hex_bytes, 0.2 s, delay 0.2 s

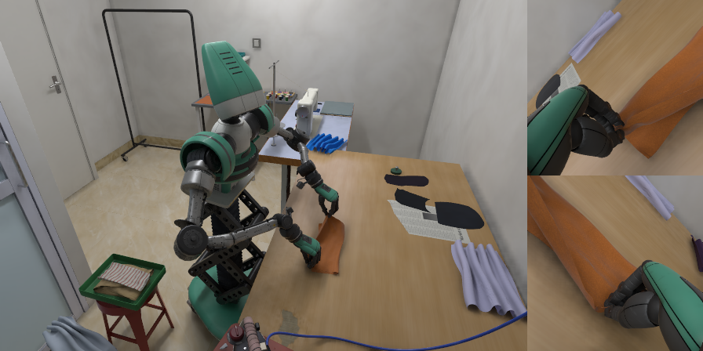R 166 916 908, 1 100 0, 99 -1 -14, 0, tips 15 40 125, 21 49 125, 4 50 125, -12 47 121, -28 49 109. L 271 861 1129, 8 100 -5, -85 9 52, 0, tips 15 -41 123, 20 -55 126, 4 -49 124, -12 -47 122, -28 -49 109. Base. Camera 1731, -1 51 86, 100 1 0

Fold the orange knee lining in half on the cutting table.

80381A7A7800800800FEC800800800800800800800800800800800800800800800800800800800800800FFF800800800800800800800800800800800800800800800800800800
